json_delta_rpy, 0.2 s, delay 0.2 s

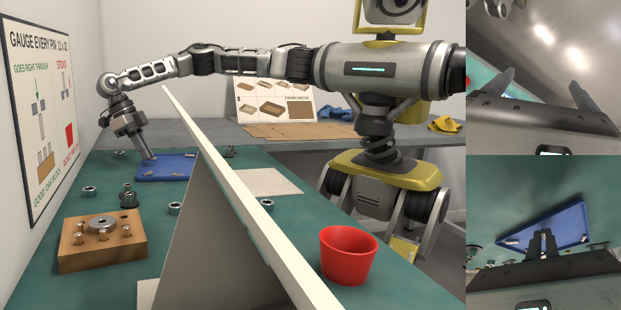R 414 -460 836, -27 39 -88, -82 -57 0, 10. L 303 463 960, 0 0 -100, 0 100 0, 110. Base. Camera 882 324 1096, -69 -67 -28, -70 71 3

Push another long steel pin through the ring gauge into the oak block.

{"right": {"position": {"x": 21.5, "y": 24.9, "z": 31.8}, "rotation": {"roll": -6.5, "pitch": -5.5, "yaw": 7.5}, "grip": 0.00}}
